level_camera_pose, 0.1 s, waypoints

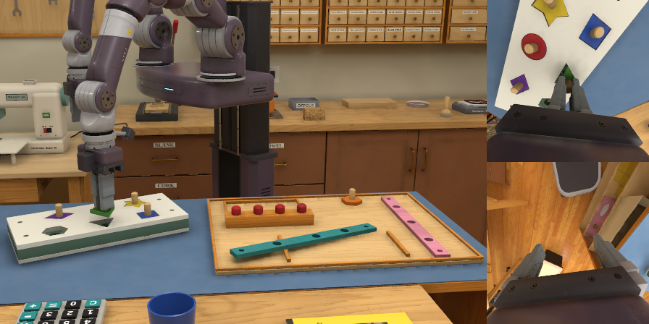R -462 334 1633, 0 100 0, 60 0 -80, 94. L -296 412 1152, 1 100 0, 75 0 -66, 13. Base. Camera 501, 0 27 96, 100 0 0
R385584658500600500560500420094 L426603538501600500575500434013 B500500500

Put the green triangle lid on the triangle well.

R385583658500600500560500420094 L425606538500600500574500433000
